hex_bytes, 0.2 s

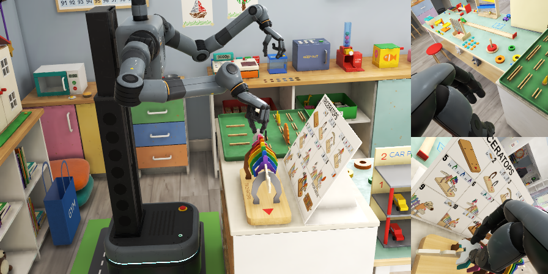R 150 632 1482, -3 95 -31, 91 -10 -40, 0, tips 17 33 123, 24 55 125, 6 44 64, -14 42 56. L 295 559 2235, -22 95 -24, -92 -12 36, 42, tips 17 -17 124, 26 -76 125, 6 -76 124, -13 -40 66. Base. Camera 814, -2 40 92, 100 6 0

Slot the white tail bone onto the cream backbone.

8027F9802810811812FF58008008008008008008008008008008008008008008008008008008F6800800800800800800800800800800800800800800800
